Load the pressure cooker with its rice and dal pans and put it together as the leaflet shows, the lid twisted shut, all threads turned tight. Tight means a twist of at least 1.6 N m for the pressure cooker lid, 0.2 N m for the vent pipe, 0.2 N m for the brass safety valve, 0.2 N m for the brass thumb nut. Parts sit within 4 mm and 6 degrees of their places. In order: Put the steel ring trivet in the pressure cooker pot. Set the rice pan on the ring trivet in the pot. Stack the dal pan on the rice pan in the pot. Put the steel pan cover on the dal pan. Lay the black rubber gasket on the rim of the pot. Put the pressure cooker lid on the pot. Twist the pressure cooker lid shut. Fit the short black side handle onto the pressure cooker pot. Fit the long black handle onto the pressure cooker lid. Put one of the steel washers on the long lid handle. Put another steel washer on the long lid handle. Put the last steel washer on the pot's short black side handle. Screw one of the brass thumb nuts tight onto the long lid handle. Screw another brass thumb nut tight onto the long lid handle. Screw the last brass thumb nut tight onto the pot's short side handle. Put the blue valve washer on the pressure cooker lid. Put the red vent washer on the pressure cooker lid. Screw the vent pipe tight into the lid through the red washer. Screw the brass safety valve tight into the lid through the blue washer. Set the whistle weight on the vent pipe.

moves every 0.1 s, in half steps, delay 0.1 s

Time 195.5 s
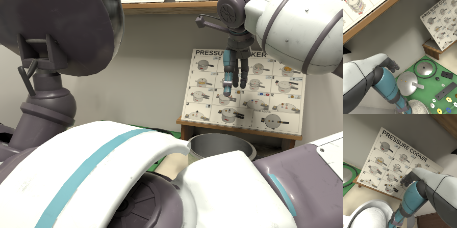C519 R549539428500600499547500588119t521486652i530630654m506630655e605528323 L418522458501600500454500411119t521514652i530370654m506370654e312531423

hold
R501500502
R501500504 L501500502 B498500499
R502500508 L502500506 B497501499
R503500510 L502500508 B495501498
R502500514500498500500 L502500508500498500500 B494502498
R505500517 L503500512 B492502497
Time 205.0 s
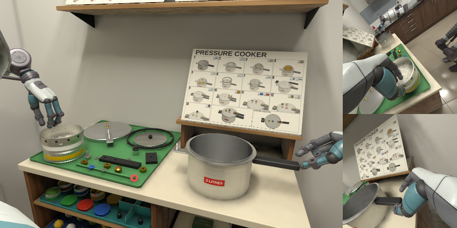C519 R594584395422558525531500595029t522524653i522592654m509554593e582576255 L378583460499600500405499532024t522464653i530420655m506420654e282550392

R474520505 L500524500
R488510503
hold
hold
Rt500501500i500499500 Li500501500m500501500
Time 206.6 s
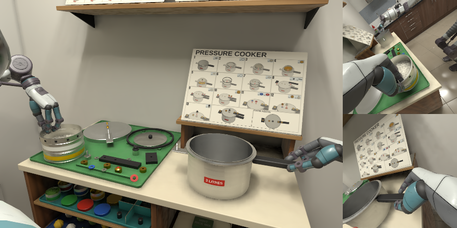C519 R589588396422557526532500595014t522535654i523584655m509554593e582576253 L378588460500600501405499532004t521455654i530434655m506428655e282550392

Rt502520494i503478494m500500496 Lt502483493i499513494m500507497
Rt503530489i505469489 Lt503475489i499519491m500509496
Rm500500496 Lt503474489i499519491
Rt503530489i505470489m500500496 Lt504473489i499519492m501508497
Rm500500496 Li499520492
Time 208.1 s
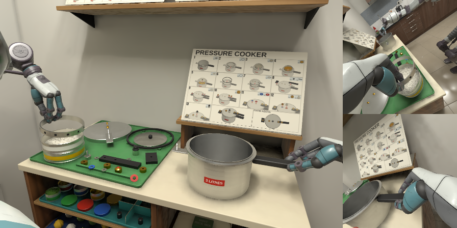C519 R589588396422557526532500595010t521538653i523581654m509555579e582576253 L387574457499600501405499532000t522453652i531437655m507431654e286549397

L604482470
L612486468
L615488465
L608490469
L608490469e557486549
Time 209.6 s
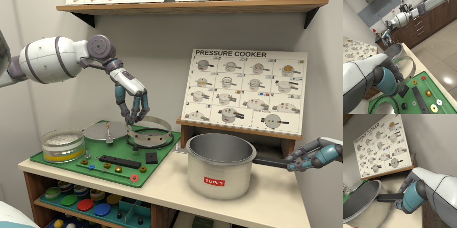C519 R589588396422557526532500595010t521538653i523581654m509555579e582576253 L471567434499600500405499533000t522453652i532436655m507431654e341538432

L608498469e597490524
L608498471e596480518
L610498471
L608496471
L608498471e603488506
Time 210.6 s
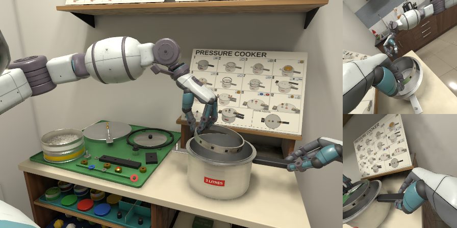C519 R589588396422557526532500595010t522538653i523581654m509555579e582576253 L524571419499600500406499533000t522453652i532436655m507431654e390535436

L508536500e502512501
L502518501
hold
hold
L498500501
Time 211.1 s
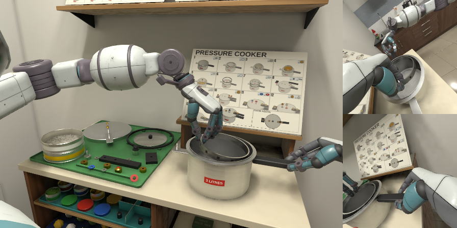C519 R589588396422557526532500595010t522538653i523581654m509555579e582576253 L525576419499600500405499533000t522453652i532436655m507431654e391536437

Lt506472488
hold
L502520508502500506500
L502546516505498511500
L504566514508498521500
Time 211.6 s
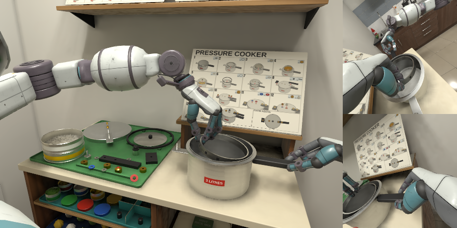C519 R589588396422557526532500595010t521538653i523581654m509555579e582576253 L525580421496600502405495532000t522453652i532436655m507431654e393537436

L505570505510500528500e553490490
L506566500513500534500
L506560498514500536500
L502554499513500532500
L500548500511500526500
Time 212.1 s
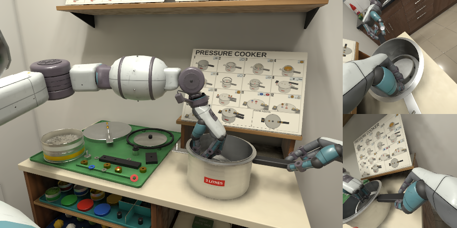C519 R589588396422557526532500595010t521538653i523581654m509555579e582576253 L525597422468594511411466530000t522453652i532437655m507432653e408535433

L498542499508500521500e544494486
L499540496507500517500
L499534498506500513500
L499532496505500511500
L499520498
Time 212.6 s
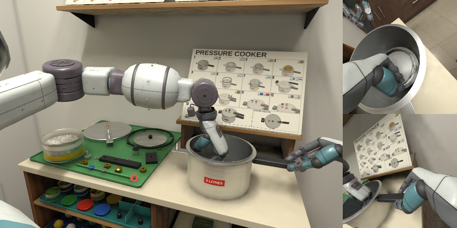C519 R589588396422557526532500595010t521538653i523581654m509555579e582576253 L524605422456589515416454528000t523456653i532438654m507433653e416535431

hold
Lt506467487m500505498
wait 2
L500502500
L502502501
L503502503
L501502504
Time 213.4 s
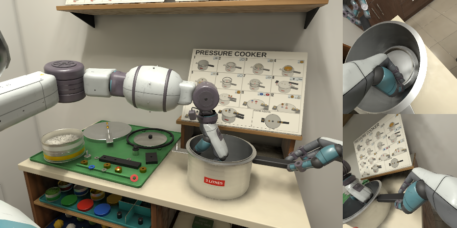C519 R589588396422557526532500595010t521538653i523581654m509555579e582576253 L524607422455588516416453528001t523457654i531438654m507433652e417536430

L497502503
L494502502
L495502497
L498502494
L501502498
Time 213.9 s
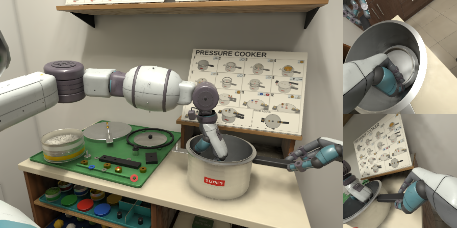C519 R589588396422557526532500595010t521538653i523581654m509555579e582576252 L524607422455588516416453528001t523457654i532438654m507433653e416536431

L502502501
hold
hold
L500504500t505471489i497517492m500504498
L502504499t502487496i498507497m500502499
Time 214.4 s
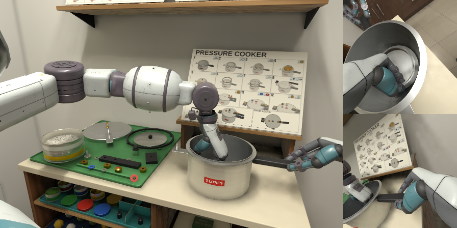C519 R589588396422557526532500595010t521538653i523581654m509555579e582576253 L524607422455588516416453528001t523457654i531438654m507433652e417537431

L502502499t501500500i501500500m500499500
L502498499t501500500i502499500
L502496499t501500500i501499500
L502492499i500499500m500498501
L502470499497500495500t500501499i500498500m500497500
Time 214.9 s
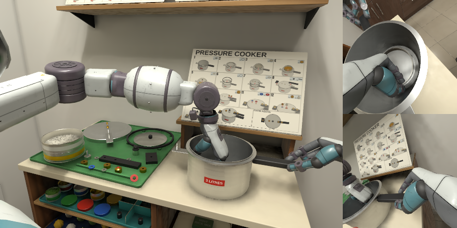C519 R589588396422557526532500595010t521538653i523581654m509555579e582576252 L524607422454588516417452528005t523459654i532436654m507432652e417536430

L502448499494500487500t500505499i500491500m500492500e475482507
L504428499491500475500t499504499i499487500m500492501e454478512
L503420497490500470500t499501500i499491500
L500408500489500466500t499498500m499499501
L492402500487500466500e432492516
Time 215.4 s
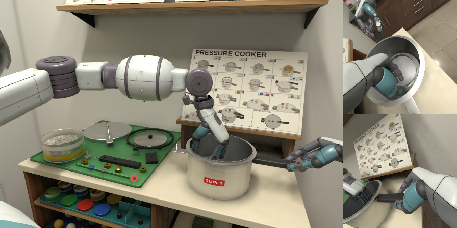C519 R589588396422557526532500595010t521538653i523581654m509555579e582576253 L526593421468594511411466530019t522463653i531424654m506423654e409533432

L478396504487500468500i499500500e421490515
L461402508488500472500t500499500e417494514
L432430518491500482500e406500513
L408462527495500489500e391506511
L396486530
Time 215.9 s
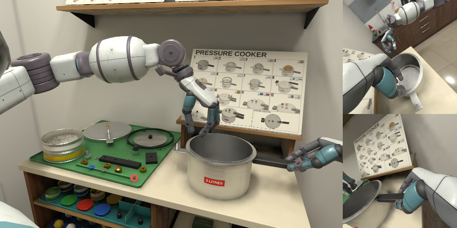C519 R589588396422557526532500595010t522538653i523581654m509555579e582577253 L519570422493600503406493532016t522460653i530424654m506424654e388531436

L392500529498500499500
L392504529e394520497
L390504531498500501500e394512491
L390504531498500501500e395516487
L390504531e396520482
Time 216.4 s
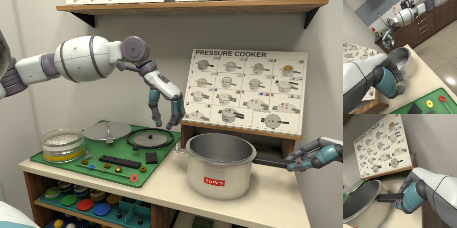C519 R589588396422557526532500595010t521538653i523581654m509555579e582576252 L489568430497600502405497532016t522460653i530424654m506424654e354536435

L390508529e399516477
L390504531498500501500
L390506529
L390506529498500501500
L392504531e414514463
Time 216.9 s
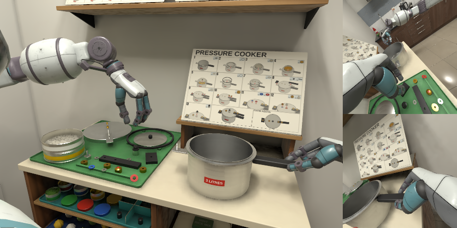C519 R589588396422557526532500595010t521538653i523581654m509555579e582576252 L460569438498600502405498532016t522460653i530424654m506424654e329541428

L390504531e414508459
Rt504529489m500500499 L392504531498500501500e418510456
L390506531e424512454
L390504531
L392504531498500501500
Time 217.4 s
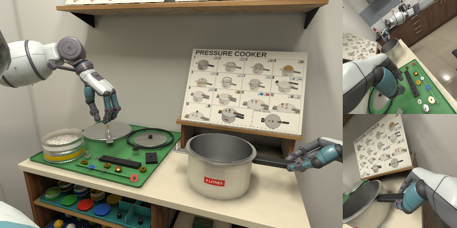C519 R589588396422557526532500595010t522538653i523581654m509555579e582576252 L435570445499600501405499532016t522460653i530424654m506424654e311544418

L392506529
L394508530
L398510529
L404514528
L410520526
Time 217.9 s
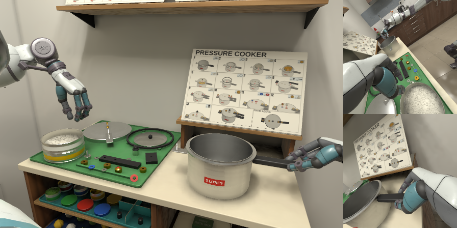C519 R589588396422557526532500595010t522538653i523581654m509555578e582576252 L405572453500600500405500532016t522460653i530424654m506424654e292547403

L416524525500500500500
L419528524
L425528520
L436526517
L448522514
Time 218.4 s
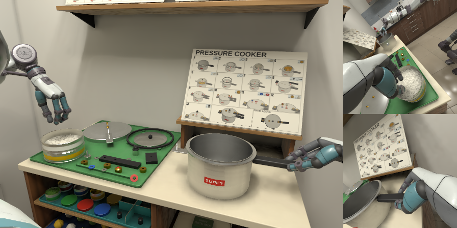C519 R589588396422557526532500595010t522538653i523581654m509555578e582576252 L384579458501600501405500532016t522460653i530424654m506424654e283549394

L469514508
hold
hold
hold
L500500500
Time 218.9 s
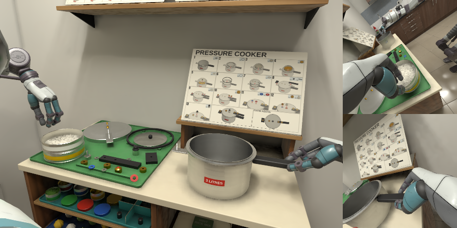C519 R589588396422557526532500595010t522538653i523581654m509555578e582576252 L378581460500600501405500532016t522460653i530424654m506424654e282549392

L500504500t500502500i500498500m500497500
L502520501498500501500t500504500i500496500m500496500
L503536503
L503542503
L501540502
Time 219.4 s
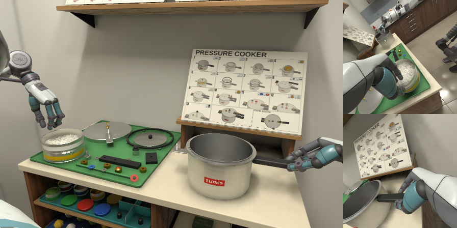C519 R589588396422557526532500595010t522538653i523581654m509555578e582576252 L379586460500600500405500532023t521464653i530420654m505420654e282549392

L499536498
L499534498
L500520500
hold
hold
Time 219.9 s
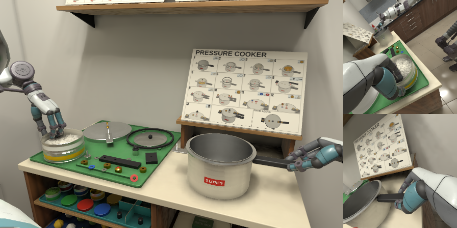C519 R589588396422557526532500595010t522538653i523581654m509555578e582576252 L379594460500600500405500532024t521464653i530420654m505420654e282550392

hold
L500502500
L500508500
L500512500
L499512498
L500500500m500500501
